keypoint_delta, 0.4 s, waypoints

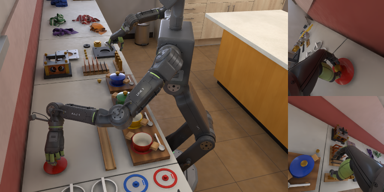R -154 707 1590, 1 100 0, -100 1 10, 42, tips 15 18 124, 23 75 125, 6 76 125, -10 40 66, -22 39 60. L -362 888 784, 1 100 0, -5 0 100, 22, tips 15 -27 125, 24 -64 126, 6 -64 126, -10 -40 66, -21 -39 59. Base. Camera 936, 2 56 83, 100 -4 0

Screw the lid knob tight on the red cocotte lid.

R500500500505500500496500501t500500500i500501500m500501500r500500500l500500500 L499502500501499483499499516t502483494i498509497m499509496r500500497l500500498 B500500500
